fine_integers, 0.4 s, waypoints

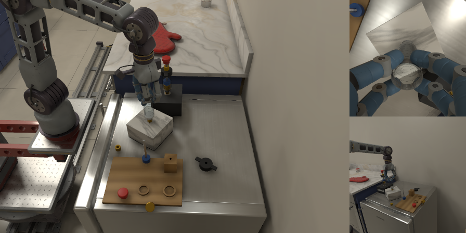R 757 -148 176, 0 0 -100, -52 85 0, 6, tips 19 -12 144, 18 11 144, -18 13 145, -18 -15 145. Base. Camera 872 -805 746, -3 71 -70, 100 4 0
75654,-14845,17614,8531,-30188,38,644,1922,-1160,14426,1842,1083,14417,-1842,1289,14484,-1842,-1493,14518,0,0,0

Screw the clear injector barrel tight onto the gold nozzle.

75625,-14813,17698,-5449,-30902,-112,0,1820,241,13775,1842,-1066,13317,-1842,-1108,13285,-1842,1060,13317,0,20,0
